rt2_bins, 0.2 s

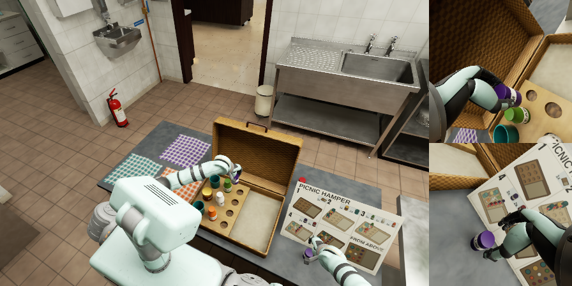R 414 -422 885, -1 0 -100, 96 29 -1, 59, tips 13 3 105, 18 75 106, 3 75 106. L 572 11 988, 0 2 -100, -95 30 1, 29, tips 16 -17 104, 17 -59 105, 4 -60 106. Base. Camera -102 -247 1944, 63 34 -70, 44 -90 -5

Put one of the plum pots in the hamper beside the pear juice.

0 128 128 127 128 128 128 68 128 128 128 128 128 128 128 128 128 137 119 108 128 128 128 209 128 128 128 128 128 128 128 128 128 128 128 128
